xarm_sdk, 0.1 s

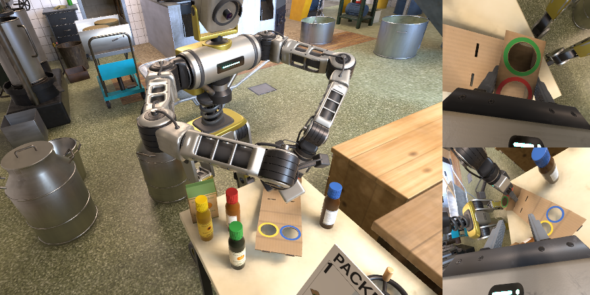R 499 -161 215, -37 55 -75, 85 -11 -51, 50. L 378 -4 28, -25 -32 -91, -63 77 -10, 64. Base. Camera 819 -569 696, -66 47 -59, 62 79 -7
right.set_servo_cartesian([499.2, -160.6, 214.9, -145.9, -25.1, 66.4])
right.set_gripper_position(384)
left.set_servo_cartesian([377.9, -4.0, 28.1, -173.9, -23.6, -143.2])
left.set_gripper_position(493)
base.move(0.0, 0.0, 0.0)

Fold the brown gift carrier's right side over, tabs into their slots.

right.set_servo_cartesian([512.7, -176.4, 233.0, -141.9, -17.5, 53.3])
left.set_servo_cartesian([374.7, 0.5, 33.8, -162.8, -23.1, -147.6])
left.set_gripper_position(422)
base.move(0.0, 0.1, 0.0)
